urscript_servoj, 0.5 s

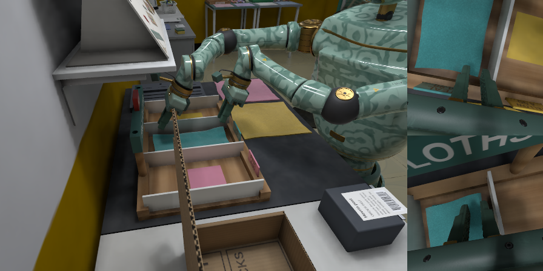R joints 101 38 -88 80 85 -89 92, 713 -278 82, 48 -18 -86, -34 -94 0, 18. L joints 91 -22 -75 65 86 -112 97, 522 -207 83, 35 -13 -93, -34 -94 0, 18. Torso joints 191. Base. Camera 952 407 522, -41 -71 -57, -86 51 -1
servoj([1.7685, 0.6670, -1.5398, 1.3980, 1.4826, -1.5525, 1.6129]) # right
rq_move(213) # right
servoj([1.5960, -0.3857, -1.3159, 1.1345, 1.5048, -1.9505, 1.6989]) # left
rq_move(213) # left
set_torso([0.191])
set_base([0.000, 0.000, 0.0000])

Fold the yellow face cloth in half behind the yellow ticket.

servoj([1.7905, 0.6704, -1.5326, 1.4114, 1.5124, -1.5872, 1.6232]) # right
servoj([1.6214, -0.3871, -1.2980, 1.1453, 1.5414, -1.9874, 1.7210]) # left
set_base([0.000, 0.000, 0.0001])
